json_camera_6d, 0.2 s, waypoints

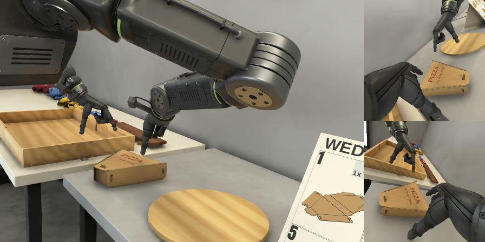R -103 62 887, -33 90 29, -7 -33 94, 61, tips 12 -11 103, 13 89 103, 6 37 62, -8 34 56, -18 33 49. L -254 26 997, 9 100 -2, -98 9 -17, 60, tips 13 10 103, 13 -89 103, 5 -36 63, -8 -34 55, -18 -33 50. Base. Camera 1190, 7 -97 -21
{"right": {"position": [-0.103, 0.062, 0.887], "rotation": [-0.942, -0.286, -0.172, -0.071, -0.333, 0.940], "gripper": 0.061, "thumb": [0.012, -0.011, 0.103], "index": [0.013, 0.089, 0.103], "middle": [0.006, 0.037, 0.062], "ring": [-0.008, 0.034, 0.056], "little": [-0.018, 0.033, 0.049]}, "left": {"position": [-0.254, 0.026, 0.997], "rotation": [0.165, -0.031, -0.986, -0.982, 0.091, -0.167], "gripper": 0.060, "thumb": [0.013, 0.010, 0.103], "index": [0.013, -0.089, 0.103], "middle": [0.005, -0.036, 0.063], "ring": [-0.008, -0.034, 0.055], "little": [-0.018, -0.033, 0.050]}, "base": [0.000, 0.000, 0.000]}

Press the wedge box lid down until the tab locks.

{"right": {"position": [-0.063, 0.038, 0.858], "rotation": [-0.985, -0.084, -0.154, -0.101, -0.444, 0.891], "gripper": 0.061, "thumb": [0.013, -0.010, 0.103], "index": [0.012, 0.089, 0.103], "middle": [0.006, 0.037, 0.062], "ring": [-0.008, 0.034, 0.055], "little": [-0.018, 0.033, 0.049]}, "left": {"position": [-0.284, -0.013, 1.020], "rotation": [0.134, 0.168, -0.977, -0.975, 0.198, -0.100], "gripper": 0.060, "thumb": [0.013, 0.010, 0.104], "index": [0.013, -0.090, 0.104], "middle": [0.005, -0.036, 0.063], "ring": [-0.008, -0.034, 0.055], "little": [-0.017, -0.033, 0.050]}, "base": [0.000, 0.000, 0.000]}
